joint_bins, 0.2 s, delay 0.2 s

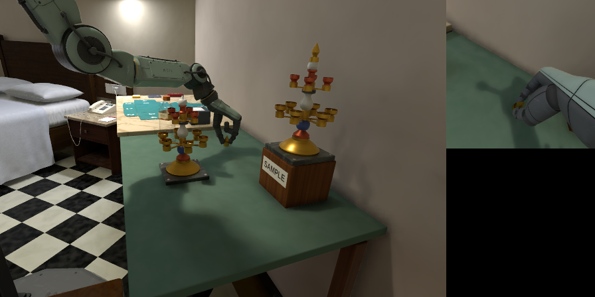R joints -43 23 61 -27 -57 48, 589 394 48, 0 0 -100, 100 8 0, 1, tips 20 42 148, 22 73 150, 9 53 78, -14 50 70. Torso joints 665. Base. Camera 493 -496 366, 9 93 -37, 100 -8 5

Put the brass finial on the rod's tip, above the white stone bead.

134 112 168 148 114 89 0 128 128 128 128 128 128 128 128 128 128 130 128 128 128 128 128
